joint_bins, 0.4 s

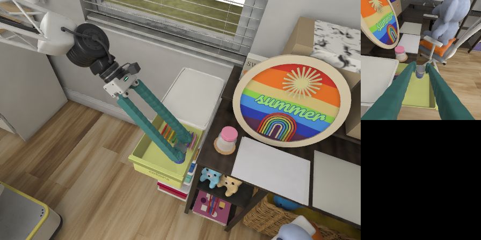R joints -45 22 101 -57 37 -94, 888 532 124, 70 -1 -71, -1 -100 1, 47. Torso joints 145. Camera 1003 143 774, -19 59 -78, 92 38 7

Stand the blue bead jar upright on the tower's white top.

119 125 102 152 150 102 47 128
